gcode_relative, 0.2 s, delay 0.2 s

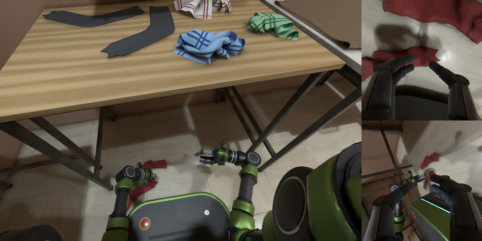R 396 -158 281, 30 76 -57, -21 -53 -82, 34, tips 0 -26 145, 12 25 147, -12 25 147. L 377 147 60, 0 0 -100, 28 -96 0, 28, tips 0 23 145, 12 -22 146, -12 -22 147. Base. Head -9 54. Camera 103 -11 1043, 57 -9 -81, -15 -99 0

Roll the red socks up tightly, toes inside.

T1 G91 G1 X0.0 Y0.0 Z0.0 A0.0 B0.0 C0.0 S34.2
T2 G91 G1 X12.2 Y-7.0 Z-0.4 A0.0 B0.1 C-2.4 S21.1
T2 M100 (thumb) 0.0 -6.8 -2.3
T2 M100 (index) 0.0 3.3 -0.3
T2 M100 (middle) 0.0 4.9 -2.1
